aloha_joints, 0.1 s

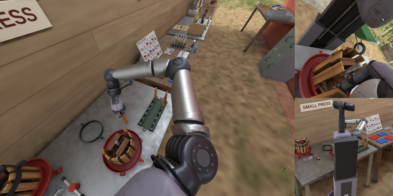R joints 111 46 62 98 -40 -86 -108, 399 -115 241, -1 0 -100, -86 52 1, 3, tips 11 29 105, 20 43 106, 5 47 105, -8 36 47. Torso joints 847. Base. Head -40 52. Camera 109 -50 712, 47 -39 -79, -64 -77 0
[1.939, 0.795, 1.076, 1.707, -0.706, -1.502, -1.884, 0.04, 0.011, 0.029, 0.105, 0.020, 0.043, 0.106, 0.005, 0.047, 0.105, -0.008, 0.036, 0.047, 0.847, 0.000, 0.000, 0.000, -0.697, 0.909]

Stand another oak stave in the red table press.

[1.901, 0.570, 1.132, 1.664, -0.722, -1.607, -2.067, 0.00, 0.016, 0.044, 0.100, 0.018, 0.039, 0.104, 0.005, 0.043, 0.103, -0.008, 0.036, 0.047, 0.847, 0.000, 0.000, 0.000, -0.696, 0.909]
